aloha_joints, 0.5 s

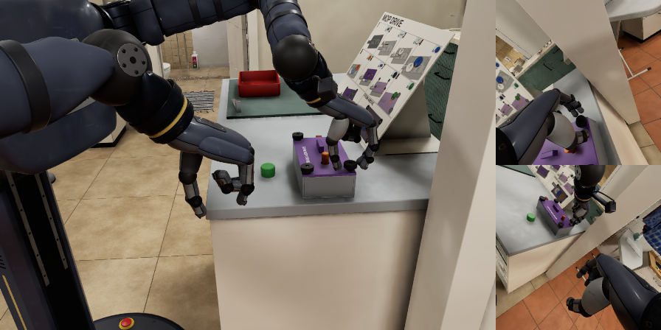R joints 100 54 -96 127 77 -56 32, 452 -107 1006, 0 0 -100, 69 72 0, 27, tips 15 17 124, 15 75 125, 6 43 74, -10 41 66, -21 39 59. L joints 106 33 -115 103 62 -79 106, 585 169 952, 0 0 -100, -86 -52 0, 33, tips 15 -23 124, 24 -71 126, 6 -71 126, -10 -41 61, -22 -40 55. Torso joints 673. Base. Camera 655 -510 1286, -33 83 -45, 93 35 -4
[1.843, 0.572, -2.004, 1.796, 1.090, -1.387, 1.857, 0.34, 0.015, -0.023, 0.124, 0.024, -0.071, 0.126, 0.006, -0.071, 0.126, -0.010, -0.041, 0.061, -0.022, -0.040, 0.055, 1.745, 0.947, -1.671, 2.212, 1.350, -0.973, 0.558, 0.28, 0.015, 0.017, 0.124, 0.015, 0.075, 0.125, 0.006, 0.043, 0.074, -0.010, 0.041, 0.066, -0.021, 0.039, 0.059, 0.673, 0.000, 0.000, 0.000]

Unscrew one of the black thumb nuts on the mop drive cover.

[1.883, 0.806, -2.069, 1.816, 1.260, -0.739, 0.783, 0.34, 0.016, -0.023, 0.124, 0.024, -0.071, 0.126, 0.006, -0.071, 0.125, -0.010, -0.041, 0.065, -0.022, -0.040, 0.058, 1.743, 0.947, -1.673, 2.212, 1.347, -0.971, 0.558, 0.28, 0.015, 0.018, 0.124, 0.015, 0.075, 0.125, 0.006, 0.043, 0.073, -0.010, 0.041, 0.066, -0.021, 0.038, 0.059, 0.674, 0.000, 0.000, 0.000]
